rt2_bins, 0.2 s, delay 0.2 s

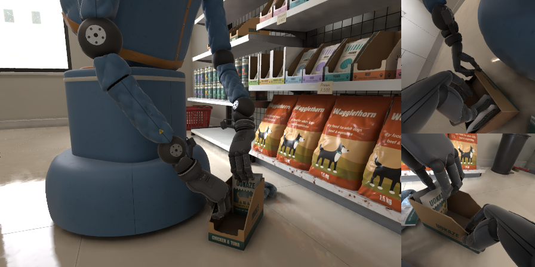R 369 -89 80, -13 42 -90, 99 2 -14, 0, tips 17 39 124, 24 53 125, 6 54 123, -13 53 121. L 420 18 147, 26 8 -96, 4 100 9, 27, tips 17 -25 124, 25 -68 125, 6 -69 124, -14 -68 121. Camera 615 -695 407, -43 89 -17, 90 43 -1

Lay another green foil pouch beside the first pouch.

0 128 128 128 128 128 128 255 128 128 128 128 128 128 128 128 128 128 128 128 128 125 120 128 128 128 183 128 128 128 128 128 128 128 128 128 128 128 128
